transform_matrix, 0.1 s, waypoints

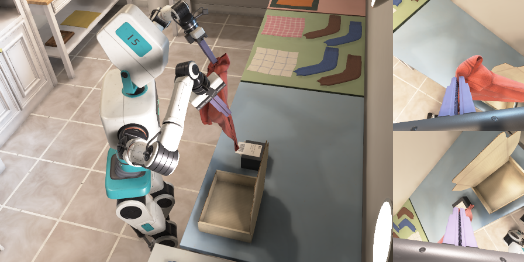R 404 -175 488, 50 13 -86, -80 -31 -51, 2. L 404 198 466, 46 -20 -86, 26 -90 34, 5. Base. Camera 250 -1260 1452, 3 72 -69, 99 -10 -7
right matrix: 0.333 -0.801 0.497 0.404 -0.942 -0.309 0.133 -0.175 0.047 -0.513 -0.857 0.488; gripper: 0.002
left matrix: 0.848 0.256 0.465 0.404 0.381 -0.903 -0.197 0.198 0.369 0.345 -0.863 0.466; gripper: 0.005
base: 0.000 0.000 0.000

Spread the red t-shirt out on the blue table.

right matrix: 0.333 -0.800 0.498 0.404 -0.941 -0.310 0.131 -0.175 0.050 -0.513 -0.857 0.488; gripper: 0.000
left matrix: 0.850 0.256 0.460 0.404 0.379 -0.904 -0.199 0.198 0.365 0.343 -0.865 0.466; gripper: 0.000
base: 0.000 0.000 0.187
